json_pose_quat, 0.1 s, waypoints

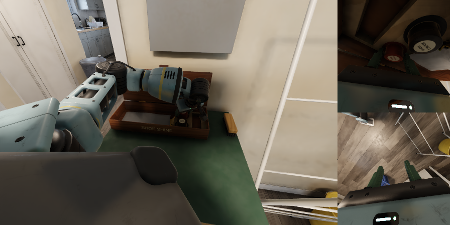R 403 -279 150, 1 0 -100, 93 37 1, 58. L 501 516 47, 7 53 -85, -99 12 0, 56. Base. Head 61 36. Camera 180 77 448, 38 71 -59, 88 -48 0
{"right": {"position": [0.403, -0.279, 0.150], "rotation": [0.002, 0.560, 0.828, 0.002], "gripper": 0.058}, "left": {"position": [0.501, 0.516, 0.047], "rotation": [0.207, -0.638, 0.719, 0.182], "gripper": 0.056}, "base": [0.000, 0.000, 0.000], "head": [1.072, 0.637]}

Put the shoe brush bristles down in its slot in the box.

{"right": {"position": [0.402, -0.279, 0.150], "rotation": [0.004, 0.560, 0.829, 0.002]}, "left": {"position": [0.502, 0.514, 0.074], "rotation": [0.206, -0.641, 0.716, 0.183], "gripper": 0.052}, "base": [-0.001, 0.000, 0.000], "head": [1.070, 0.637]}
